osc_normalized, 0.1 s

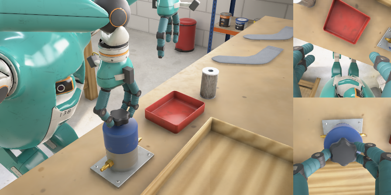R 421 -207 995, -1 0 -100, 33 95 0, 38, tips 0 -28 145, 12 27 146, -12 27 146. L 460 59 1073, 0 0 -100, 0 -100 0, 100, tips 0 58 146, 12 -58 146, -12 -58 146. Base. Camera 653 -664 1365, -28 80 -54, 94 33 -1

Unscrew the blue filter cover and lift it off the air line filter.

[0.000, 0.000, 0.000, 0.001, 0.000, 0.098, 0.66, 0.000, 0.000, 0.000, 0.000, 0.000, 0.000, 0.000, 0.000, 0.000, 0.000, 0.000, 0.000, 0.000, 0.000, 0.000, -0.59, 0.000, 0.000, 0.000, 0.000, 0.000, 0.000, 0.000, 0.000, 0.000, 0.000, 0.000, 0.000]
